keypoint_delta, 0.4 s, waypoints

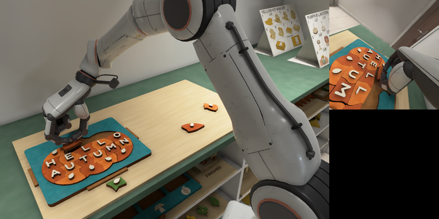R -310 466 613, -7 100 -5, -80 -8 -60, 0, tips 25 51 155, 26 79 157, 9 64 89, -14 60 80, -31 59 73. Base. Camera 1313, -1 50 86, 100 3 0

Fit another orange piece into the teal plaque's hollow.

R501500500499500500499500500t501506497i501494497m500500500r500500500l501499501 B500500500
